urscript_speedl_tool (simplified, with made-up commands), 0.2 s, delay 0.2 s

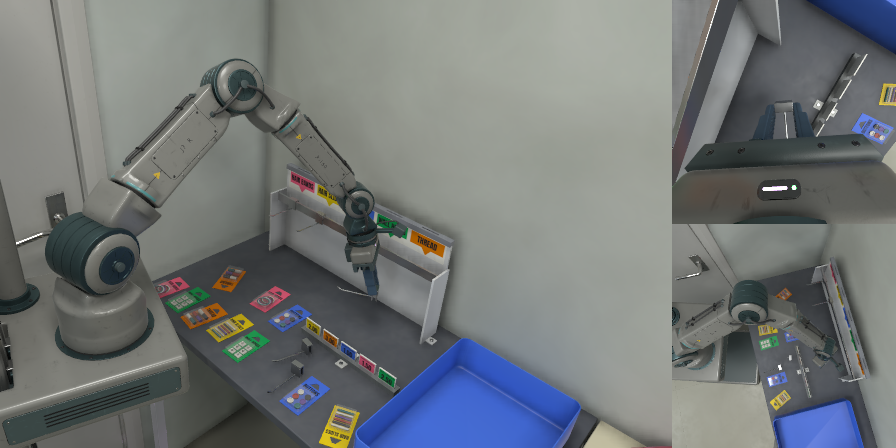R 148 762 1055, 28 96 -7, -19 -2 -98, 25. Base. Camera 906, 4 50 87, 100 -8 0

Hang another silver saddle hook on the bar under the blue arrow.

speedl(in_tool([-0.036, -0.217, -0.169, 0.39, 0.04, -1.19]), a=5)
rq_move(255)
set_base([0.000, 0.000, 0.00])
